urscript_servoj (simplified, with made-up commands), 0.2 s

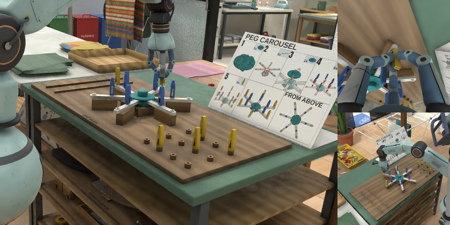R joints -20 51 56 -8 63 85, 627 211 943, 8 -5 -100, 47 -88 8, 8, tips 0 -7 144, 13 8 146, -12 6 145. Torso joints 285. Base. Camera -295 -907 1302, 62 71 -32, 77 -63 8
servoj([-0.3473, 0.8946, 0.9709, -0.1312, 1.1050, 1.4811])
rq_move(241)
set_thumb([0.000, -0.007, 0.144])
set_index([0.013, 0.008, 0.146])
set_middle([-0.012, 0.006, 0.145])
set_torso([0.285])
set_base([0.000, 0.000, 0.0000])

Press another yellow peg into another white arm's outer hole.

servoj([-0.3488, 0.9121, 0.9638, -0.1373, 1.1021, 1.4858])
rq_move(255)
set_thumb([-0.001, 0.002, 0.139])
set_index([-0.008, -0.002, 0.134])
set_middle([0.009, -0.001, 0.133])
